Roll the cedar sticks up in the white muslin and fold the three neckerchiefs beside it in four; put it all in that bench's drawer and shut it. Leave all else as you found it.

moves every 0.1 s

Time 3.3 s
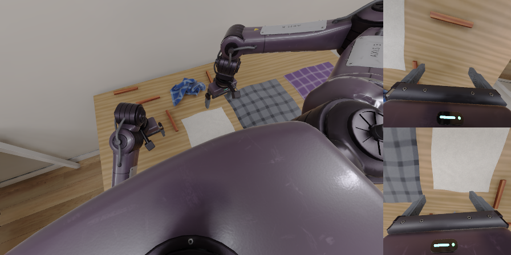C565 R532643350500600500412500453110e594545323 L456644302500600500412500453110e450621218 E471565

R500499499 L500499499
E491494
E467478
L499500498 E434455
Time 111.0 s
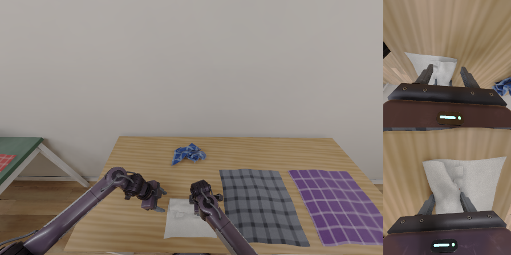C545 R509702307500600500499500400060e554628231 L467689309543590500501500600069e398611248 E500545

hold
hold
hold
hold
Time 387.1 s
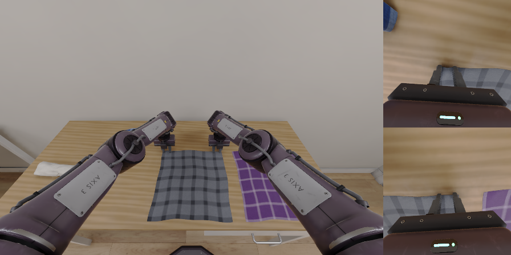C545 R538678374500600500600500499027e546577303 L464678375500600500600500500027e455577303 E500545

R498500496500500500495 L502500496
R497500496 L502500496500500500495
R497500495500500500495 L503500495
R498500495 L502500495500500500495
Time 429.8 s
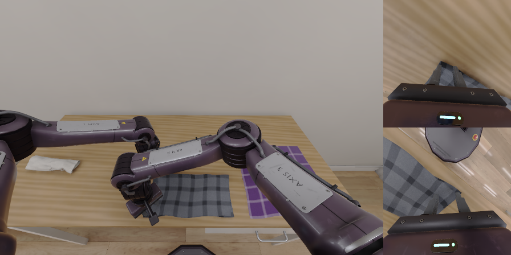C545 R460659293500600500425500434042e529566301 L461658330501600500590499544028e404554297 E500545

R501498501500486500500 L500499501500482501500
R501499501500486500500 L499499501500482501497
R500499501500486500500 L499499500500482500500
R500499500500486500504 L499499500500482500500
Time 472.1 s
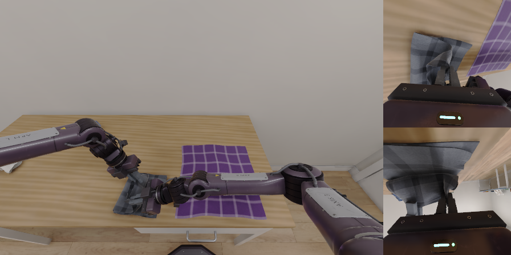C545 R442649298411547500500500400004e576597290 L447649317537591483593463506010e380552274 E500545

R503502498500500501500 L507497499497501509500
R502501498 L506498499497502509500
R502501498 L506497499497502509500
R502501497 L506497499497501507500
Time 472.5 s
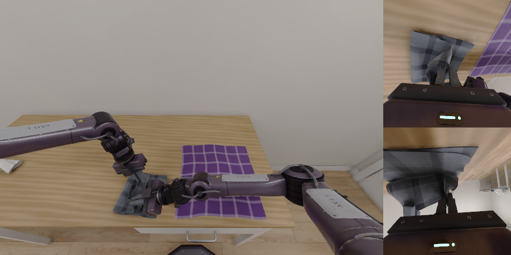C545 R442650297411546500499500400004e577597290 L449648317524594478597476505010e386550281 E500545

R502501497500500501510 L505498500498500505500
R501500497500500501495 L503499500499500503500
R501500496500499500507 L502499501500501502500
R501500495 L502499501
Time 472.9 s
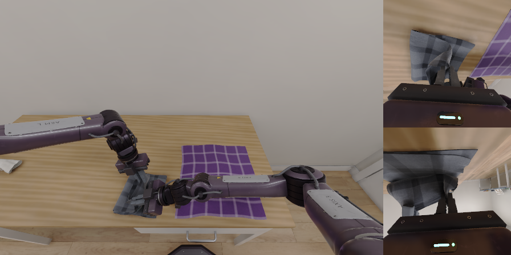C545 R443650297411545501499500400004e577597289 L450648317519595476598481504010e390549285 E500545

R501500494500499500513 L503499501501500501500
R502500494e499498502 L504499501501500502500
R502500495500500500511
R502499497500500500500 L502500500500501501500
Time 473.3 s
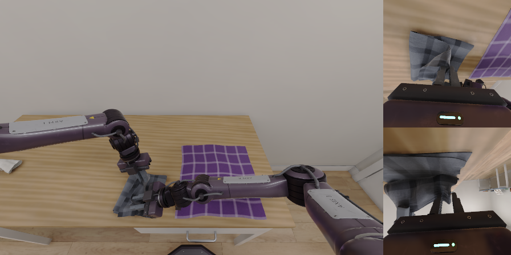C545 R443650296411545500500500400023e578597289 L451648317517596476599483504010e391549287 E500545

R502499497500500500507 L502501500500501502500
R502499498 L503501499500500502500
R502500498500500500504 L503500499500500502500
R502500498
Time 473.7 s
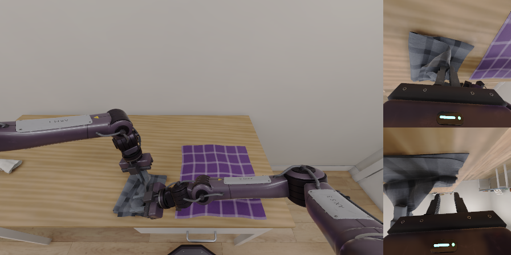C545 R444650295411545500500500400034e578597289 L451648318514596476599486503010e393549288 E500545

R502499498 L502499500
hold
R502499498 L501500499500500501500
R507497497500500499500 L503501500500500502500
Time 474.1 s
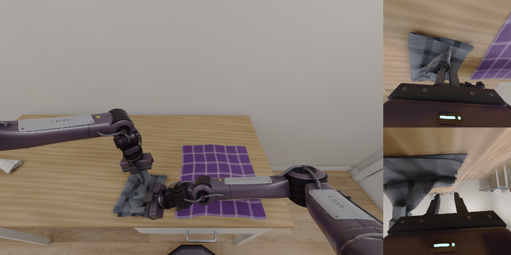C545 R445650294411546500500500400034e579597289 L452649318513596476599487503010e393549289 E500545

R513495495500500497503 L506502501501501503500
R520491492500500495500 L510504503502502505500e515498513
R526489490500500493505 L512506504502501507500e522499517
R529488490500500493500 L513506505502501507500e523500517
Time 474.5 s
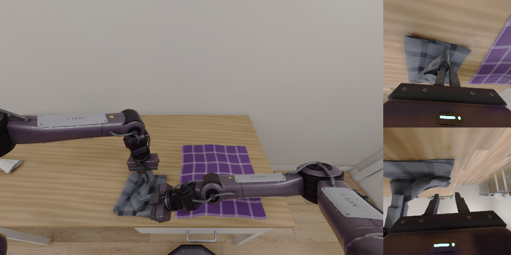C545 R454646291415553500499500400039e585593289 L456651320505597478600495501010e399548294 E500545

R529488490501499492500 L513506505502502508500
R529489491501498489500 L511506504503502510500
R530488494502498488500 L509506504505502511500
R530488495502498487500e510473509 L508506504505502511500
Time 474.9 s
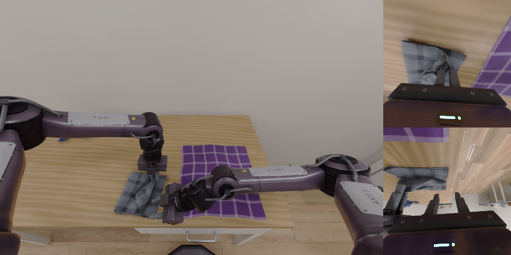C545 R467641288425566500502502400039e593584290 L460654322489598483599510498010e411549301 E500545

R529488495502497487500 L508505504504502511500e534497514
R529488496503497487500 L508504504505502512500e541492514
R528489497502498487500 L507504504505501512500
R522491497502498490500 L506503503504501509500
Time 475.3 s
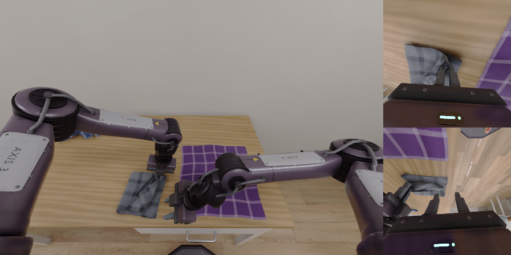C545 R479637287439579500506505400039e595573293 L463657324472596490596528498010e426547306 E500545

R514495497501498493500 L503503501502501505500
R506497498500499496500
L500500499
L500499499501500500500
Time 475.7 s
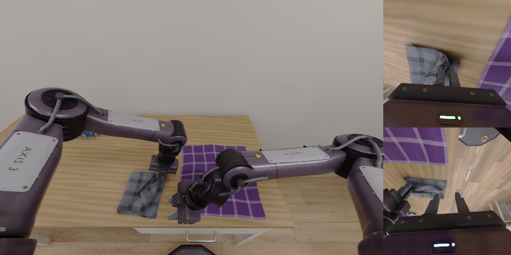C545 R482636286442582500507505400039e596570294 L464657325469595492595531497010e430548307 E500545

hold
hold
hold
hold
R499500500 L499500499
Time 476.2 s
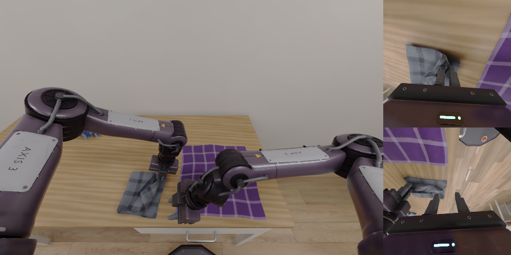C545 R482636286442582500507505400039e595570294 L464657325469595492595531497010e430548307 E500545

hold
R499499499 L499500499
R499499498
hold
hold
